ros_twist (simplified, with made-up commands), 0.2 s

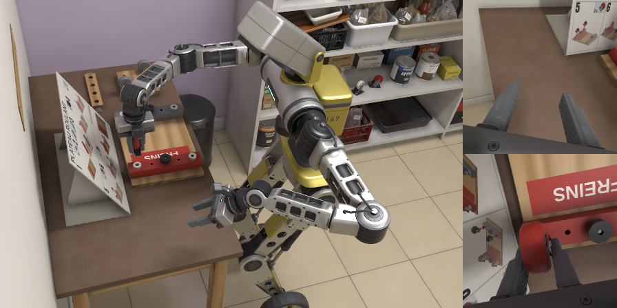R 529 -19 941, 0 0 -100, -99 -13 0, 26. L 403 305 969, 73 -30 -61, -37 -93 0, 50. Base. Camera 628 1261 2169, -22 -68 -70, -97 23 8

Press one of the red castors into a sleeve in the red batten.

right_twist: {linear: {x: 0.000, y: 0.067, z: -0.005}, angular: {x: -0.03, y: 0.02, z: -0.20}}
right_gripper: {position: 0.016}
left_twist: {linear: {x: 0.000, y: 0.000, z: 0.000}, angular: {x: 0.00, y: 0.00, z: 0.00}}
left_gripper: {position: 0.050}
cmd_vel: {linear: {x: 0.000, y: 0.000}, angular: {z: 0.00}}
